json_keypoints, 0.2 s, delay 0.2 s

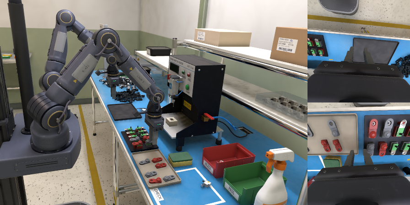R 498 -152 64, 0 0 -100, -9 100 0, 28. L 389 272 153, 0 0 -100, -2 100 0, 30. Base. Camera 140 -1120 622, 32 88 -34, 94 -33 5
{"right": {"points": [498.2, -152.4, 183.9, 500.1, -176.2, 63.8, 496.0, -128.2, 63.9]}, "left": {"points": [388.4, 271.5, 273.1, 388.4, 296.7, 153.1, 389.3, 246.4, 153.1]}, "base": [0.0, 0.0, 0.000]}

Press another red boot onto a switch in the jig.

{"right": {"points": [494.3, -229.8, 164.8, 498.7, -253.1, 44.8, 488.9, -205.9, 44.9]}, "left": {"points": [388.6, 270.9, 273.1, 388.7, 296.1, 153.1, 389.6, 245.8, 153.1]}}
